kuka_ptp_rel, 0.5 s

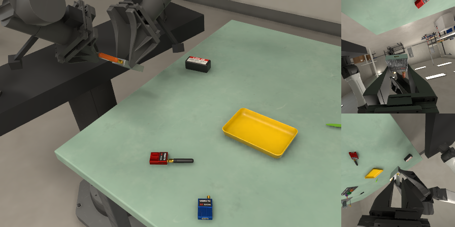R joints 15 10 92 57 44 -23, 374 -100 222, 5 76 -65, -76 46 47, 20. L joints 33 9 118 -7 46 -34, 395 -35 185, 16 -92 -35, 98 9 20, 45. Camera 957 -336 566, -61 44 -66, 64 76 -9

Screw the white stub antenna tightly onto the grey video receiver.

R: PTP_REL {A1 3.08, A2 -9.09, A3 8.76, A4 -2.66, A5 1.34, A6 -55.26}
L: GRIP(35.0)
